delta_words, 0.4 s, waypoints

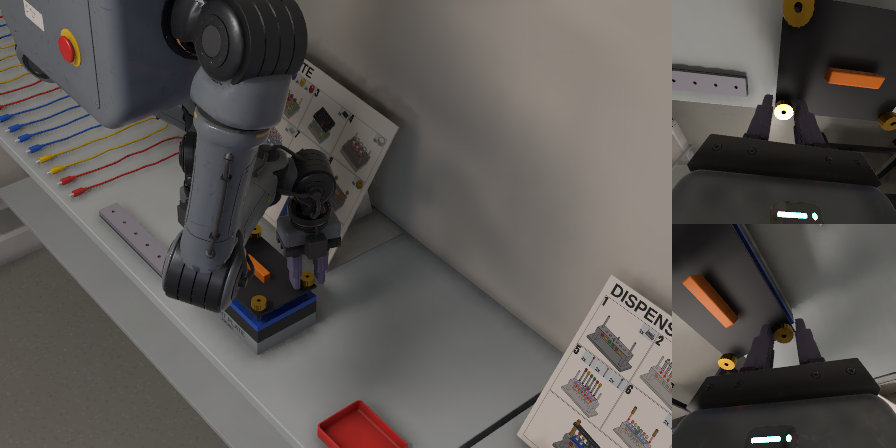R 6 1270 1373, 0 100 0, 94 0 35, 32. L -163 1270 1424, 0 100 0, 58 0 -82, 32. Base. Camera 1381, 3 64 77, 100 -4 0

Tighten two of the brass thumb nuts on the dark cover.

R near 1 ccw 52 L near 1 ccw 52 B500500500
